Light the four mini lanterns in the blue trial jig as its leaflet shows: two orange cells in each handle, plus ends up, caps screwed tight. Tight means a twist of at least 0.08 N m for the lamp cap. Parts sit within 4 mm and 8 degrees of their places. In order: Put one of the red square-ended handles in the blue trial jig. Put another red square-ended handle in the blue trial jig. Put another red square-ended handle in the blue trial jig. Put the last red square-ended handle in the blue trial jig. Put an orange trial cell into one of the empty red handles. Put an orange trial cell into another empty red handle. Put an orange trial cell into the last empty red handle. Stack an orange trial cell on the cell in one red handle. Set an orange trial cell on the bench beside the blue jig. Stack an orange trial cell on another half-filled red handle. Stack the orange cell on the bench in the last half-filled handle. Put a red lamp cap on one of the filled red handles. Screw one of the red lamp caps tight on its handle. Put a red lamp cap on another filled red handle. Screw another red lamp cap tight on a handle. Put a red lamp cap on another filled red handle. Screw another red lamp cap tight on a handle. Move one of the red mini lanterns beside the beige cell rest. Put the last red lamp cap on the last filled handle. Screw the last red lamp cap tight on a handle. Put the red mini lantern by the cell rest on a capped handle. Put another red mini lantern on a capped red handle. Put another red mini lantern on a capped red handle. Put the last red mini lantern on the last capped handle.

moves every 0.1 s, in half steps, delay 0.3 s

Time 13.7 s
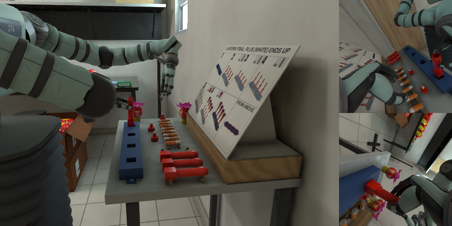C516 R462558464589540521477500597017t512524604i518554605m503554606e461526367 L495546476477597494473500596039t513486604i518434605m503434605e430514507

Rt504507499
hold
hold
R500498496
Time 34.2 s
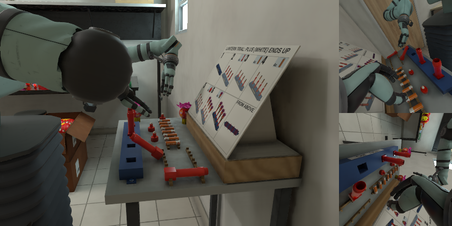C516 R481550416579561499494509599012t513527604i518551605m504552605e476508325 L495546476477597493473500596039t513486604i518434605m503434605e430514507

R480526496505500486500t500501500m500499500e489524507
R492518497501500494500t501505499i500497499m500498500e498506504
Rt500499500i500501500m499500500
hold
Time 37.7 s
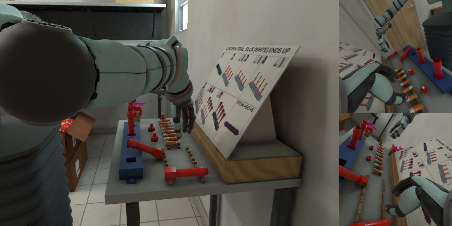C516 R509556393500600500546500589030t513518604i517561605m504561605e470508304 L495546476477597494473500596039t513486604i518434605m503434605e430514507

R451506530502466520500
R436512539504456524500
R430512544503448528500
R430512544505446531500
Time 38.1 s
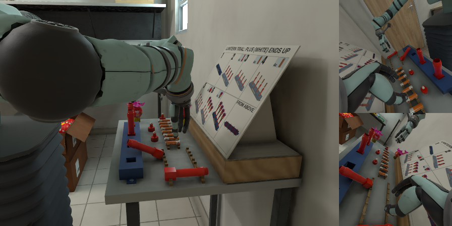C516 R505556395493600499534503594030t513518604i517561605m504561605e472508307 L495545476477597494473500596039t513486604i518434605m503434605e430514507

R437512537505452529500
R448514525504462522500
R465518513503478512500
R480520502501492506500
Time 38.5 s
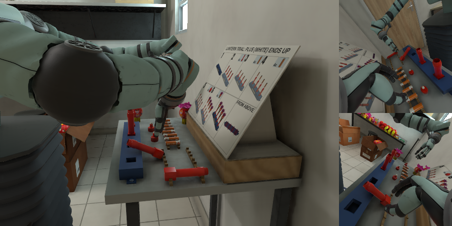C516 R490559404473596495497504600030t513518604i517561605m504561605e474513317 L495546476477597494473500596039t513486604i518434605m503434605e430514507

R490512497
hold
hold
R492508497
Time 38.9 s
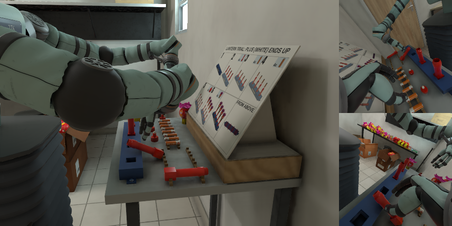C516 R481564408463593491477500597030t513518604i517561605m504561605e473518324 L495546476477597494473500596039t513486604i518434605m503434605e430514507

R488522495500502498500
R488526495
R488524495t500502500i500497500m500498500
R490516497t500508500i500491500m500492500
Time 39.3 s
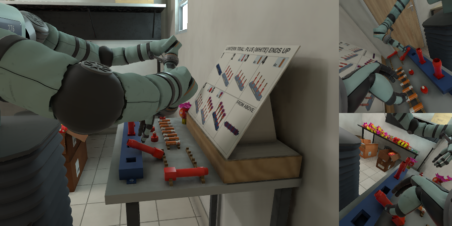C516 R480565408463592491477500597030t513518604i517561605m504561605e473519324 L495546476477597494473500596039t513486604i518434605m503434605e430514507

R492508497t500504500i500495500m500496500
Rt500505499i500497499m500499500
Rt501508498i500496498m500499499
R498498498
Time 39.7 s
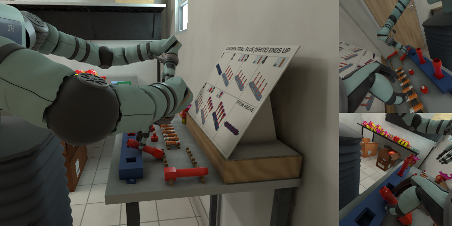C516 R478571407463593492478500598026t513520604i517558605m504559605e471522323 L495546476477597494473500596039t513486604i518434605m503434605e430514507

Rt500506499
Ri500496499
hold
R498494498i500495499m500498500
